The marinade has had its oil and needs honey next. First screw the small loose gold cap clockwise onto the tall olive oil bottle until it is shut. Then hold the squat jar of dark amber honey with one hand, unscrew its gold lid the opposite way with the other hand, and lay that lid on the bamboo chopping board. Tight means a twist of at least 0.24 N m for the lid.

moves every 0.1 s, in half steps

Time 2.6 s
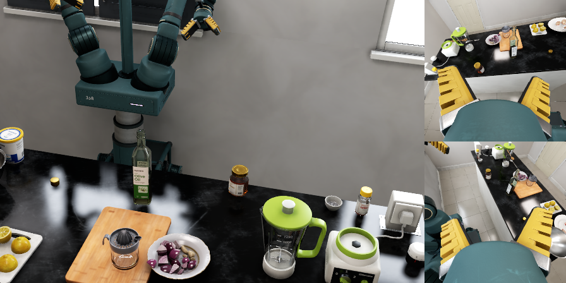C534 R379685735567553449453478415087e332673842 L499701723491546411409532525087e481680848

R500500500500500500473
R500504494497498503500 L497502495
R498512485495498509500 L496506486499498502500
R496524465489494522500 L489516467498494506500
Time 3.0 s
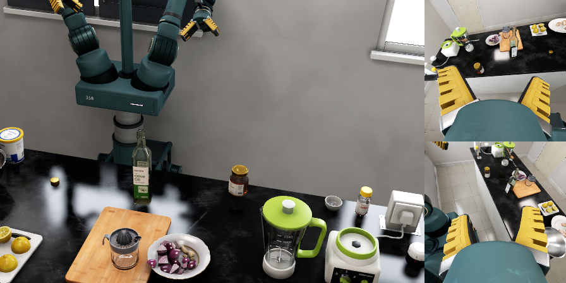C534 R379687732565555448455473415063e332672841 L498702721492545411408531524087e481679847

R494538444481490534500 L482526449498490508500
R494552423476486543500 L477534432495486509500
R492562410473484553500 L475538419495484511500
R491566407474480557500 L474542415494484513500
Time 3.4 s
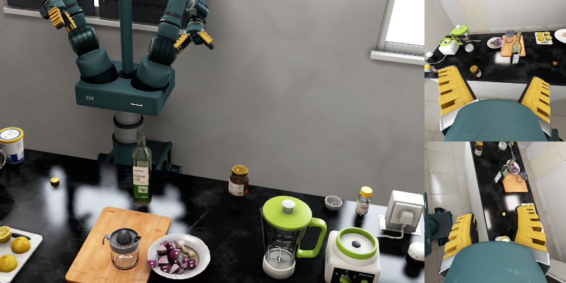C534 R377699716551565444479446418061e335666828 L493710706498542409404524514087e484671834

R493566408476478559500 L471542416494484513500
R491566405477478560500 L471542416492484512500
R491568405479476561500 L469540415492484512500
R491572407484474560500 L471542416492486514500
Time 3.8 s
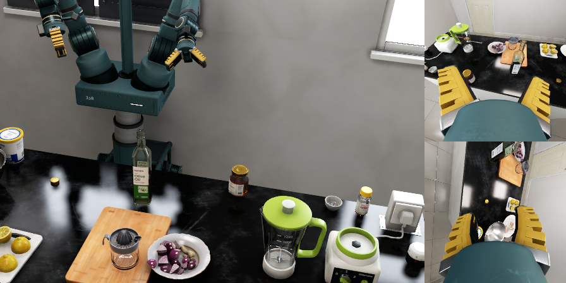C534 R376713695530575440521434428061e341662808 L487719687505537407401515501087e490664812

R493576408490470560500 L469544415492486514500e515486377
R494578410496466555500 L469544417492486512500
R491582412500464554500 L470546422490488512500
R492588416505462552500 L467550423490492512500
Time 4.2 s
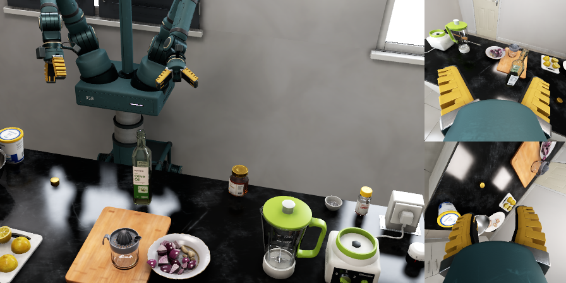C534 R374731676512582444564451441061e349663784 L480729669510532406401505491087e492662785

R495592419511458547500 L466552425491492510500
R496596424518454543500 L465556429493494508500
R496598430522452538500 L464560434493496508500
R499602435526448531500 L461568442494500506500
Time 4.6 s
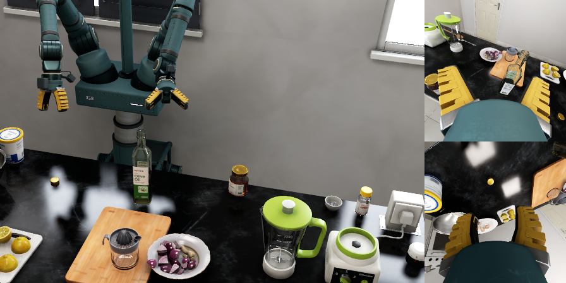C534 R374752660503591459592482465061e355673759 L473741654512528405401498487087e488667759

R500602439530448524500 L461574448494502505500
R499604441533446521500 L460578459495506503500
R500602444533446516500 L459582471498512499500
R502602446532448512500 L462584482499514498500
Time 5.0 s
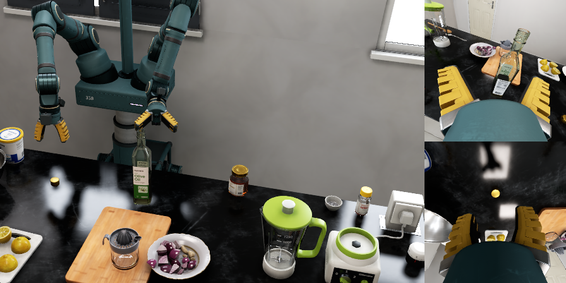C534 R374775647501599484600500502061e357695735 L464759646506526404400497493087e484676739

R503596451529452507500 L464580487499514496500
R502590461522460503500 L466572489499512496500
R499582475514474502500 L469562491499510498500e505552449
R500564487506488502500 L476546495499508498500e511544464
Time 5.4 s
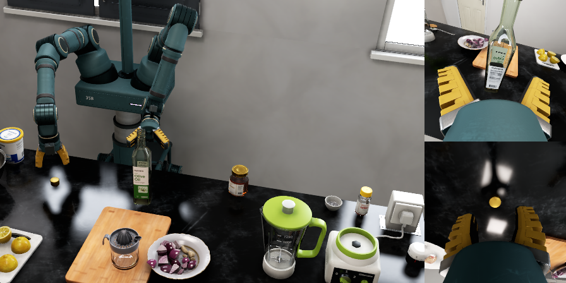C534 R374794640500600500596500527061e362721721 L457774643499525403400499501087e483688726

R499540496 L488530498499506498500e505528478
R500522500 L492516500e498514487
R498508499 L496506499
R500502500500500500500
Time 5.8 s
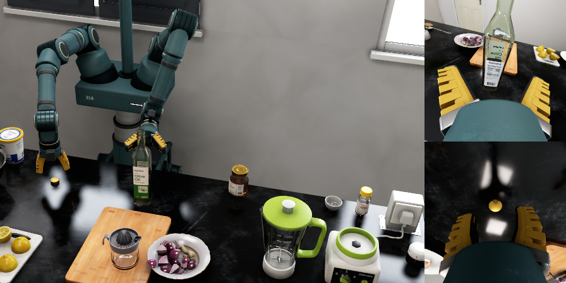C534 R374798639500600500596500528061e363725720 L456777643497524403400500503087e483691722

hold
hold
hold
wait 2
R500508500 L500504487
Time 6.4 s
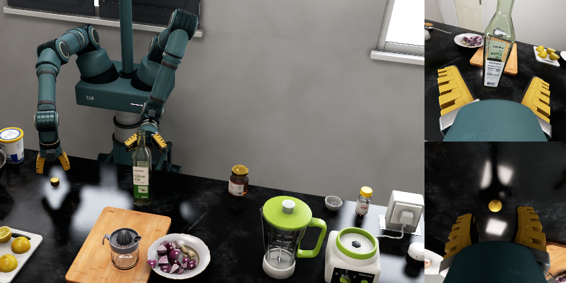C534 R374798639500600500596500528061e363725720 L456777643497524403400500503087e483691722

R500518500 L498508472500502500500e509518490
R498528499 L496512457e515528484
R501536498 L500512446
R501536498 L499512443
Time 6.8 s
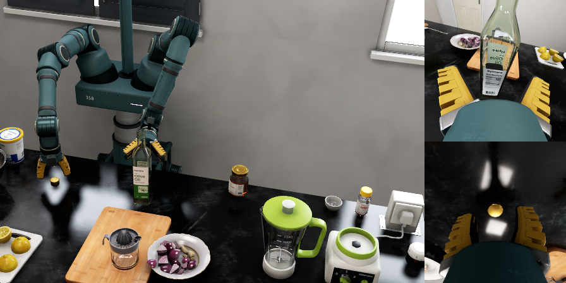C534 R374804639500600500596500528061e363729719 L455779633496524403400500504087e485697719

R500536500 L498514445
R500530500 L498512453
R500524500 L498510464e502524486
R499518502 L499506475e509520490
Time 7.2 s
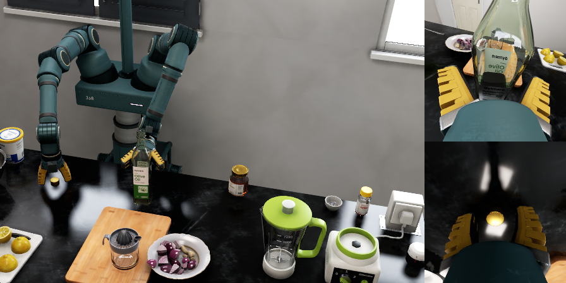C534 R374811639500600500596500528061e363733718 L455782623496524403400500504087e484703715

R500510500 L500504485e512516495
R500504500 L500500494e507508498
hold
hold
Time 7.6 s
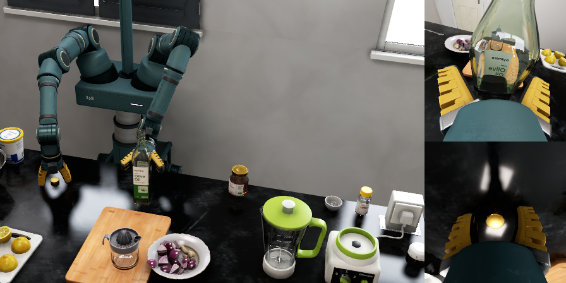C534 R374812639500600500596500528061e363734718 L455782622496524403400500504087e485705714

hold
R500500500500500500460 L500500500500500500460
R500500500500500500460 L500500500500500500460
R500500500500500500460 L500500500500500500460
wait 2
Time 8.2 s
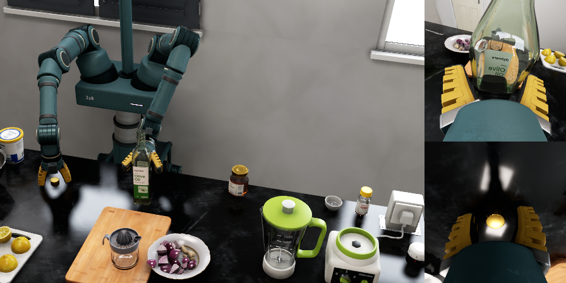C534 R374812639500600500596500528061e363734718 L455782622496524403400500504069e485705714

L500500500500500500460
L498500499500500500490
L498500501500500500490
R500500500500500500460 L498500501500500500490
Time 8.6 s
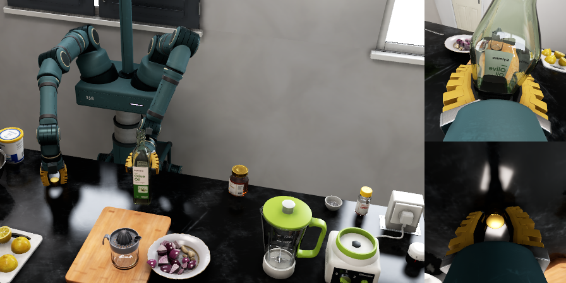C534 R374812639500600500596500528028e363734718 L455782622496524403400500504059e485705714

R500500500500500500469
R500500500
R500490500 L500500500
R500472500
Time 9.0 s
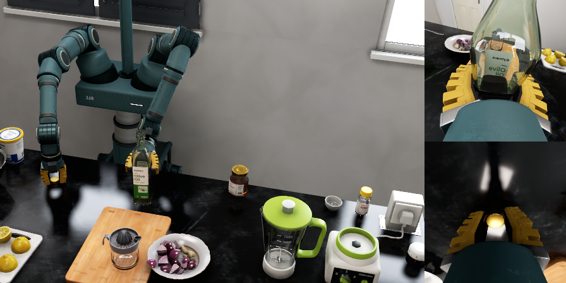C534 R374810639500600500596500528026e363733718 L455782622496524403400500504059e485705714

R504444501498494499500 L499492502
R510422503496486501500 L497486503
R522406505491468501500 L493482510
R533400508486450504500 L485482521
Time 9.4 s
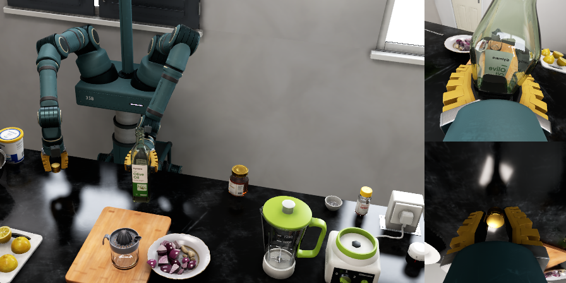C534 R378792640500600495590503544026e362721721 L454781623496525403400500504059e485703715

R539408510483440507500 L471484541
R541418510483438507500 L459492559
R539420510483438509500 L450496568
R541422510482440511500 L447496572
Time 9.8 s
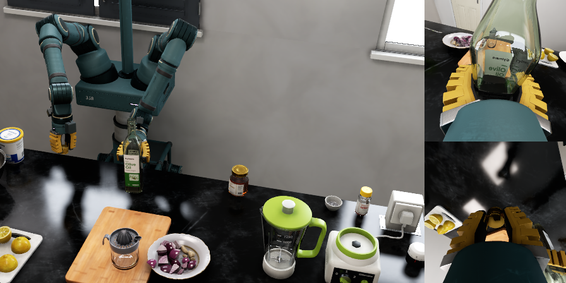C534 R386774642499598481560516578026e362705728 L444779636496525403400500504059e483699717

R541426510483440516500 L446498573
R541424510482438518500 L446498573
R539428510482442518500 L452498567
R541424508482442519500 L454498561e469492499
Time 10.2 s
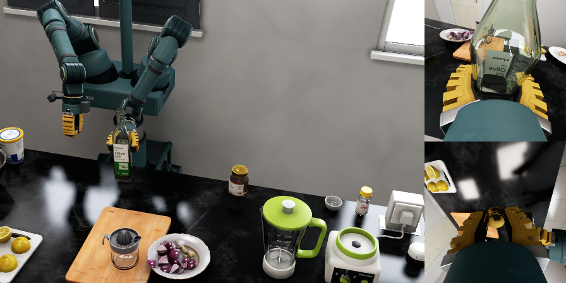C534 R395758644498594467517533593026e362694735 L434779651496525403400500504059e478696717

R541426510485442523500 L468502543
R541428510486442525500 L480506525
R543432511485444527500 L490510512
R546430514487444529500 L496510505
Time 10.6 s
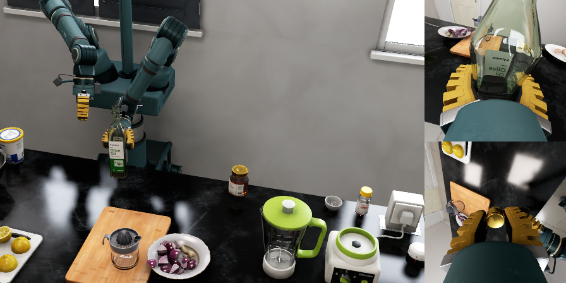C534 R404743647497589455469542586026e364687740 L429781656496524403400500504059e474697716

R547434517491444531500 L501508502
R550440520494446532500 L502506501
R556450523501446532500
R562460529509446532500
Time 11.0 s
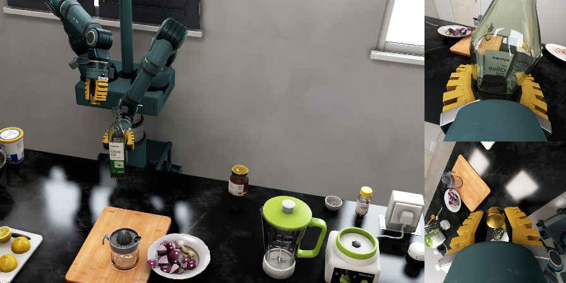C534 R416730651495588452429531563026e368683744 L430782656496524403400500504059e474698715

R564488536523452526500
R566512543537460522500
R559524541540470514500
R548526535535478509500
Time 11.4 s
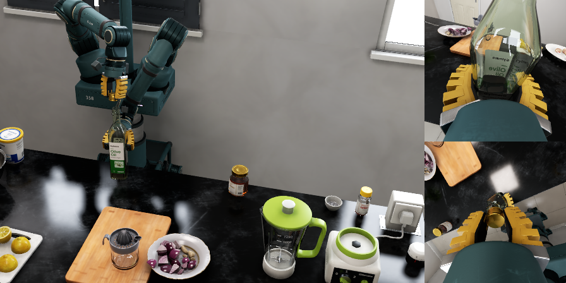C534 R429732660493596474411506545026e378688739 L430782656496524403400500504059e474698715

R532520526524486505500
R519512514514492502500
R508504507508496500500
hold
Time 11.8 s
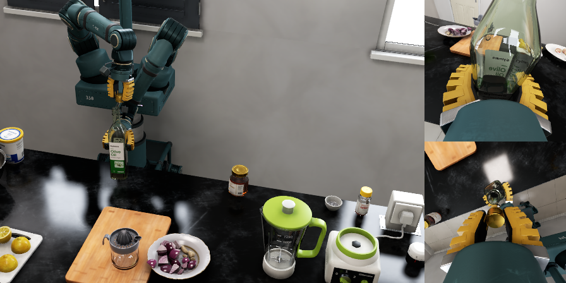C534 R433735663493598483409500540026e383692736 L430782656496524403400500504059e474698715

hold
hold
hold
hold
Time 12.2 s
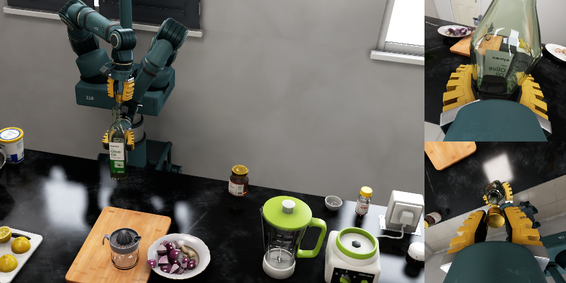C534 R433735663493598483409500540026e383692736 L430782656496524403400500504059e474698715

hold
R499502498
R497504495
R497506491498500501500
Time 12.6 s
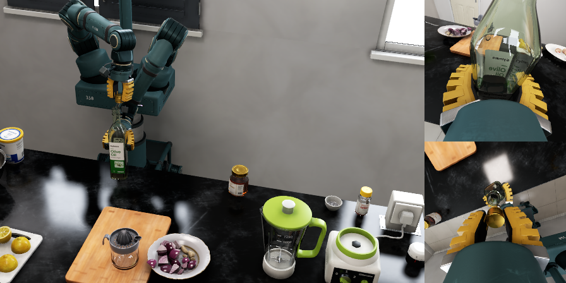C534 R432735662493598483409500541026e383692736 L430782656496524403400500504059e474698715

R495506490
R496506493
R496508493
R497508491
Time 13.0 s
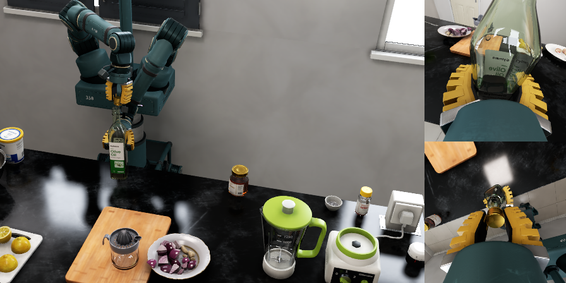C534 R432737660492598482409500541026e383693735 L430782656496524403400500504059e474698715

R495506490
R495504490
R496506493
R496506493
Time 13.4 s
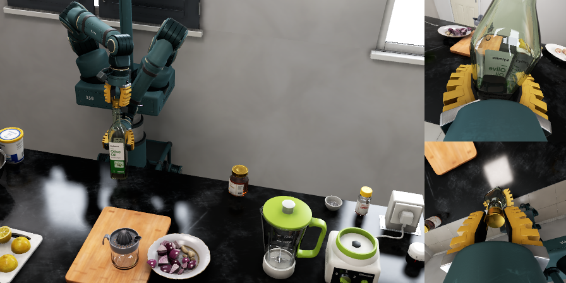C534 R431738659492598482409500540026e383695734 L430782656496524403400500504059e474698715

R496506493
R497506495
R499506498
R499506498502500499500
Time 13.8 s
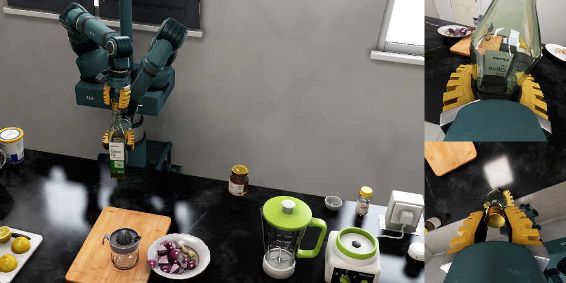C534 R430739657492598482409500541026e383696734 L430782656496524403400500504059e474698715

R499504496505500497500
R498502493509500497500
R495502494512500495500
R497502495514500494500
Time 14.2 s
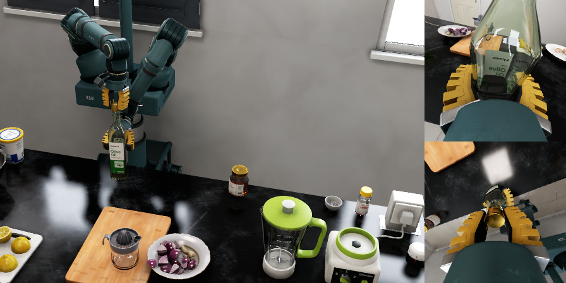C534 R430740656495599490409500540026e385699732 L430782656496524403400500504059e474698715

R499502496514500494500
R501504498514500494500
R500504500512500495500
R500506500
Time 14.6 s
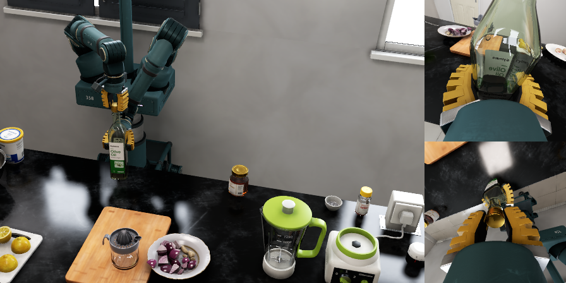C534 R430741656500600500409500541026e388705729 L430782656496524403400500504059e474698715

R500510500
R500510500
R500508500
R500508500
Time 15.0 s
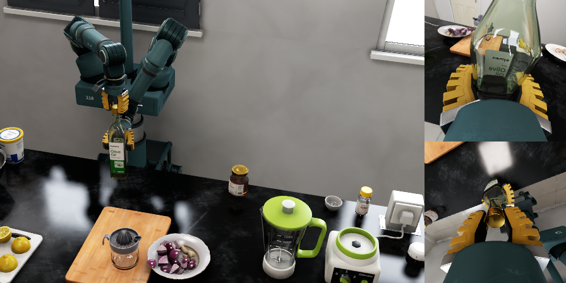C534 R430743656499600499409500540026e388706728 L430782656496524403400500504059e474698715

R500506500
hold
hold
R498504499500516500500
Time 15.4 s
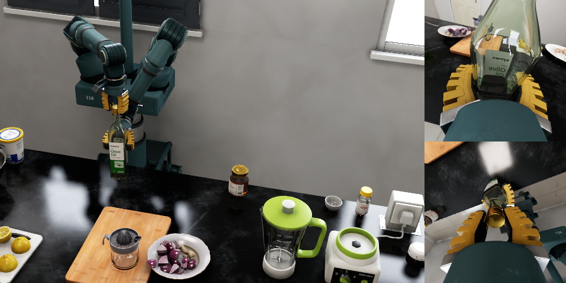C534 R430743656500600499409500542026e387705728 L430782656496524403400500504059e474698715

R498506499500534500500
R500506500501556498500
R500506500501576498500
R500506500502592501500
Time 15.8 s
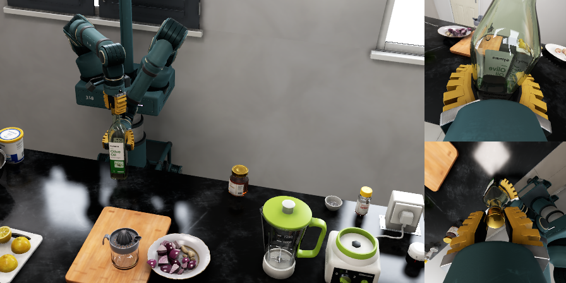C534 R429743656500600499438501578026e387704729 L430782656496524403400500504059e474698715

R501506498502604501500
R501506498502608501500
R500506500500610500500
R500506500500606500500e498496501
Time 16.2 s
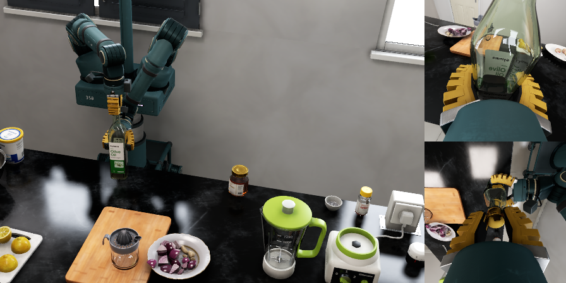C534 R429743656500600500512500599026e389704730 L430782656496524403400500504059e474698715

R500506500500608500500
R499506498500610500500
R500506500500610500500
R501506498500610500500
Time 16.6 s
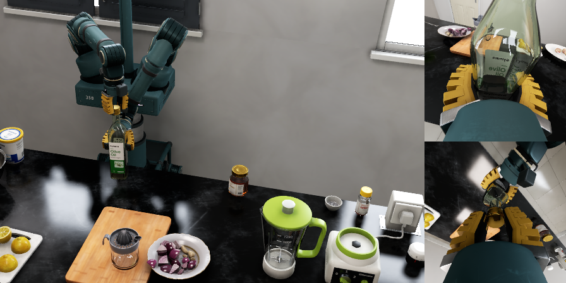C534 R429743656500600500580500560026e390703730 L430782656496524403400500504059e474698715

R501506498500608500500
R499506498500608500500
R500506500500608500500
R500506500500610500500
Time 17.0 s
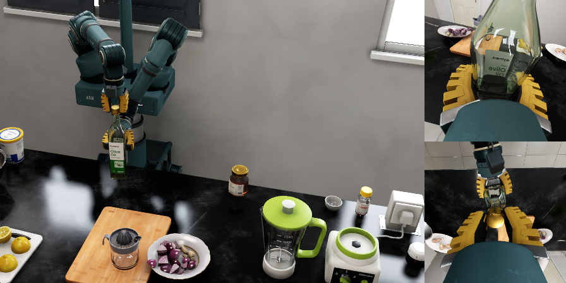C534 R430743656501600500599499485026e392702732 L430782656496524403400500504059e474698715

R501506498500608500500
R501506498500608500500
R501506498502608501500
R498506499502610501500
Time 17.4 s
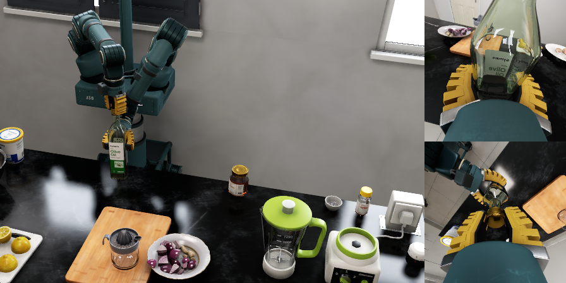C534 R430743656501600500558500419027e394701733 L430782656496524403400500504059e474698715

R500504500499608502500
R500504500499598502500
R501504498500586500500
R499504498500570500500
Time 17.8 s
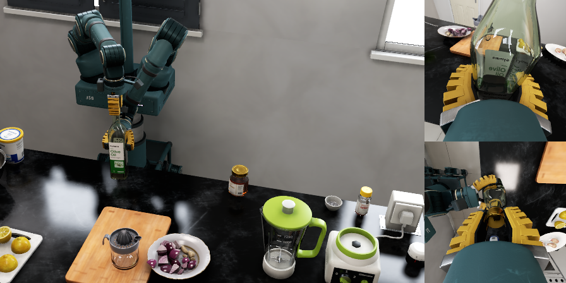C534 R430743656501600500493500400026e396700734 L430782656496524403400500504059e474698715

R498504499500560500500
R500504500500550500500
R500504500502540501500
R501504498502530501500
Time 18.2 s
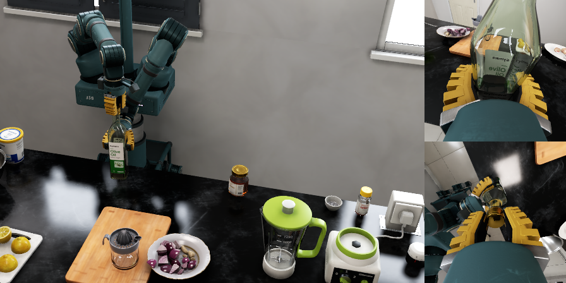C534 R430743656501600500462501408026e397700734 L430782656495524403400500505059e474698715

R500504500500522500500
R500504500500512500500
hold
hold
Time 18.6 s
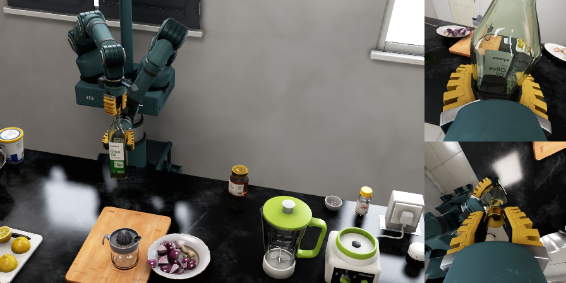C534 R430743656501600500456500410026e398700734 L430782656495524403400500505059e474698715

hold
R500500500500500500500
hold
hold
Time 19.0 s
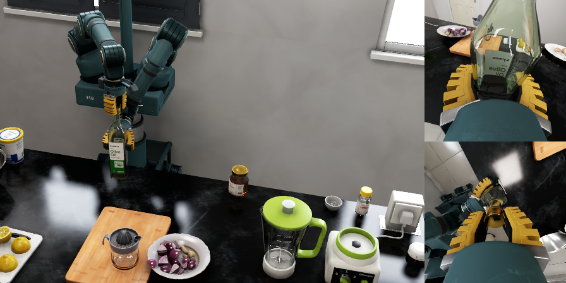C534 R430743656500600500457500410026e398700734 L430782656495524403400500505059e474698715

hold
R500500500500502500540
R500500500500502500540
R500500500500502500540
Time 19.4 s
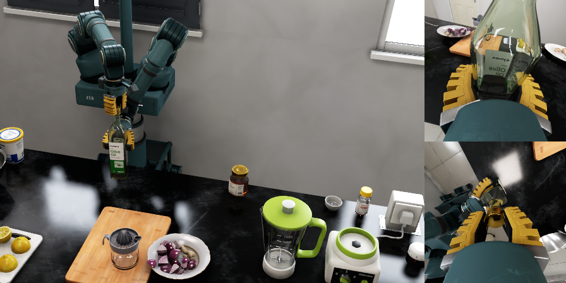C534 R430743656500600500457500410030e398700734 L430782656495524403400500505059e474698715

R500500500500502500540
R500500500500500500540
R500500500500500500518
hold
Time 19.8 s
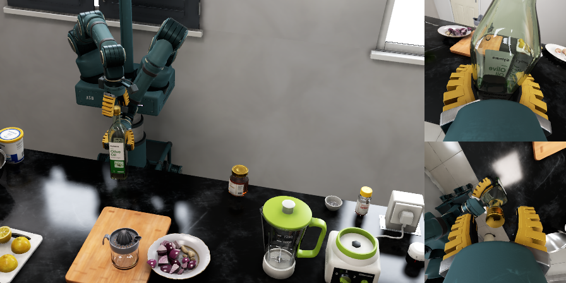C534 R430743656500600500456500410063e398700734 L430782656496524403400500504059e474698715

hold
hold
hold
R500496500
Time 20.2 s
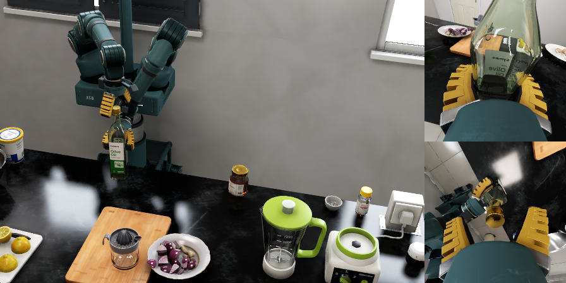C534 R430743656500600500456500410081e398700734 L430782656496524403400500504059e474698715

R498486499500504500500
R499466502500502500500
R501438504497494497500
R505418510490482491500 L500496500
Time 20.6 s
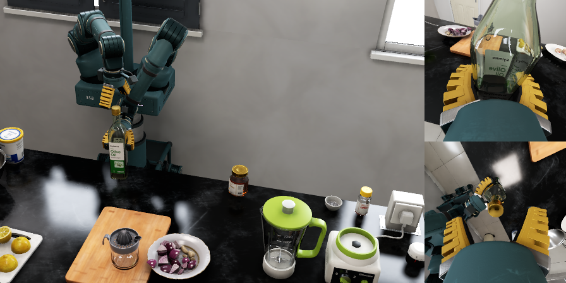C534 R430733657502600498458499409081e398700734 L430782656496524403400500504059e474698715

R510414522482464482500 L500488500
R513420533473454477500 L501482496
R510430543465456479500 L507478492
R502450549462468482500 L517482480
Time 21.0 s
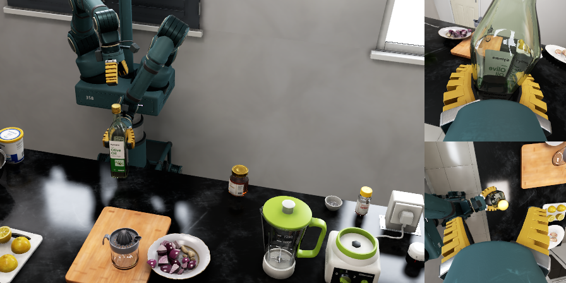C534 R432717664520596480487482402081e388681748 L431779655496525403400500504059e475696717

R481492549472506489500 L531490459
R463528545483540493500 L543496442
R462542536491550495500 L555498431
R469536526495542496500 L555498431
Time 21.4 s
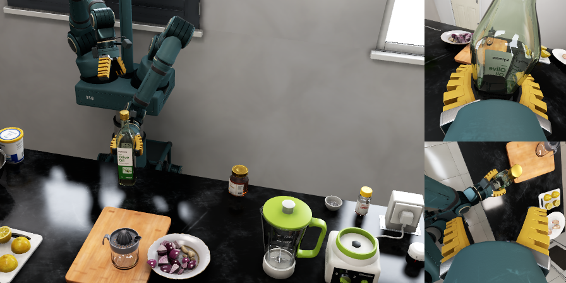C534 R425722673518591463462472412081e379667765 L440779642496524403400500504059e480697717

R480524517497528497500 L555498429
R487516509498516499500 L555498429
R495506503500508500500 L551496436
R499502502 L544498444e510514495
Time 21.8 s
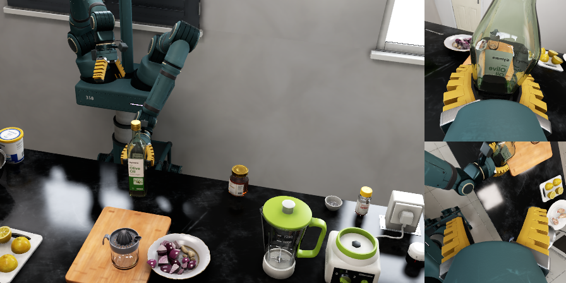C534 R423725674515590460452471417081e379665769 L452779627496524403400500504059e485700716

L533502460
L518506476
L507510490
L502512499
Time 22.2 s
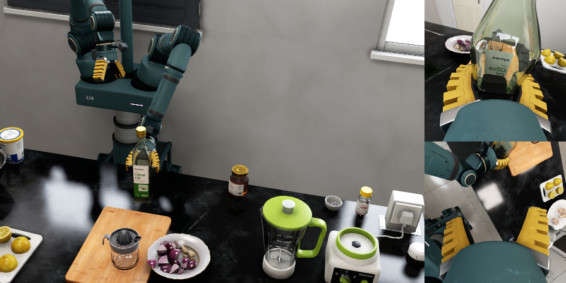C534 R423725674515591460452471417081e379665769 L455781622496525403400500504059e486704715

L499510502
L499506502
hold
hold
